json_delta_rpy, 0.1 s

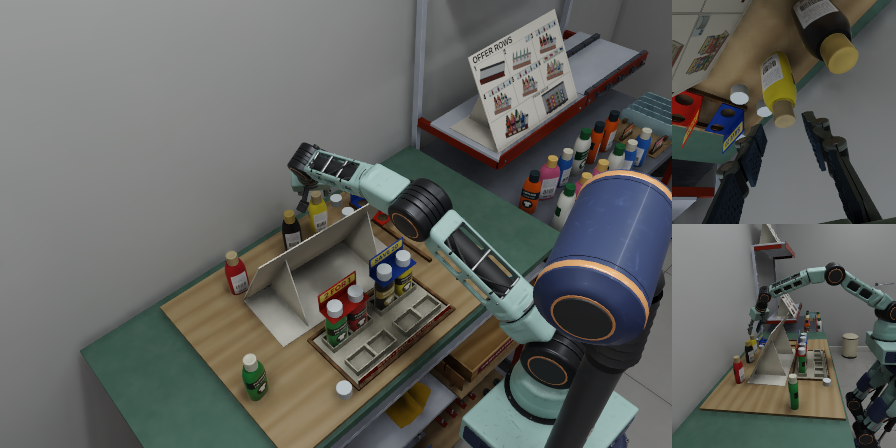R 792 -28 189, 45 -36 -82, 63 77 0, 47. Base. Camera -199 662 1239, 57 -43 -70, -65 -76 -6

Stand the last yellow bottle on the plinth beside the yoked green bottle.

{"arm": {"position": {"x": 4.1, "y": -3.3, "z": -6.1}}}
